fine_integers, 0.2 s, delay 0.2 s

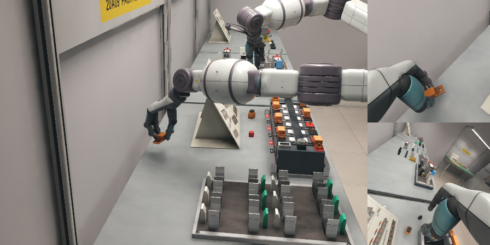R 720 -430 226, 0 0 -100, -42 -91 0, 25, tips 21 26 153, 22 89 154, 8 54 93. L 1052 17 67, 0 1 -100, -96 29 0, 20, tips 21 -38 153, 34 -78 155, 9 -79 154. Base. Camera 766 1446 660, 13 -93 -35, -99 -14 0
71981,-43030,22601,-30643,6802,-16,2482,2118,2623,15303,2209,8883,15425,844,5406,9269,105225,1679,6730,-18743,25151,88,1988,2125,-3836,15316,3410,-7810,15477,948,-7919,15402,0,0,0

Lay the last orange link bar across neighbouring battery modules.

71910,-43005,22675,-30646,6802,-36,2467,2117,2633,15304,2152,8854,15417,875,5474,9234,100054,2630,18340,-19056,24952,133,513,2260,-5462,14825,3281,-6961,15243,898,-7262,15142,-20,-21,0
